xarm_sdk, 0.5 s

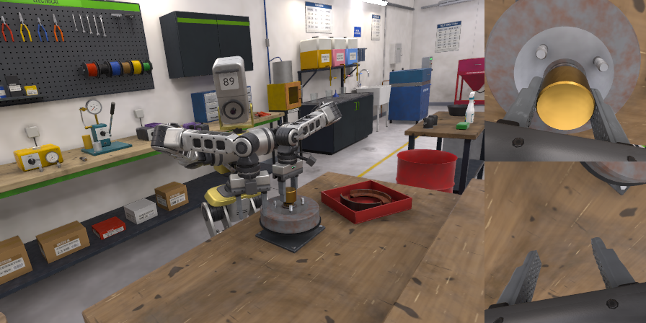R 510 -185 171, 0 0 -100, 37 93 0, 60. L 425 -1 147, 2 -5 -100, 32 -94 5, 53. Base. Camera 1226 -518 567, -88 39 -28, 43 90 -10
right.set_servo_cartesian([510.4, -184.7, 171.4, -179.8, 0.2, 158.3])
right.set_gripper_position(465)
left.set_servo_cartesian([425.3, -0.9, 146.9, 176.8, -0.1, 18.9])
left.set_gripper_position(408)
base.move(0.0, 0.0, 0.0)

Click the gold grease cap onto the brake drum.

left.set_servo_cartesian([424.8, 1.4, 131.0, 173.8, 0.2, 18.9])
left.set_gripper_position(332)
base.move(0.1, 0.0, 0.0)
